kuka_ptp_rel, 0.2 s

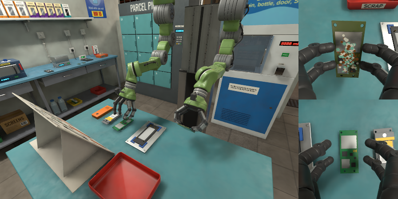R joints -7 -21 62 56 17 -80 124, 589 -156 930, 50 -3 -86, -6 -100 1, 60, tips 18 -38 146, 18 38 146, -18 38 146, -18 -38 146. L joints -1 -41 57 82 17 -62 107, 539 187 955, 71 -2 -70, -2 -100 0, 43, tips 18 29 131, 18 -29 131, -18 -29 131, -18 29 131. Torso joints 820. Base. Camera 991 345 1357, -69 -54 -48, -59 81 -5

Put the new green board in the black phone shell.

R: PTP_REL {A1 0.93, A2 5.38, A3 0.10, A4 -6.18, A5 4.37, A6 -6.51, A7 1.12}
R: GRIP(59.9)
L: PTP_REL {A1 0.00, A2 0.17, A3 -0.03, A4 -0.17, A5 0.01, A6 -0.02, A7 0.01}
L: GRIP(28.1)
